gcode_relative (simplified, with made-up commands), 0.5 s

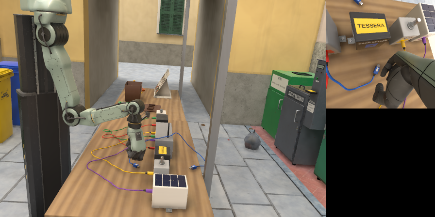R 416 251 66, -55 -6 -83, 83 -3 -55, 11, tips 22 35 129, 24 78 130, 8 52 90, -14 48 80. Base. Camera 1423 -450 697, -71 64 -29, 65 76 7

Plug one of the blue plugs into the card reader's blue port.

G91 G1 X-1.2 Y1.7 Z-2.8 A-0.2 B-14.6 C-31.2 S10.4
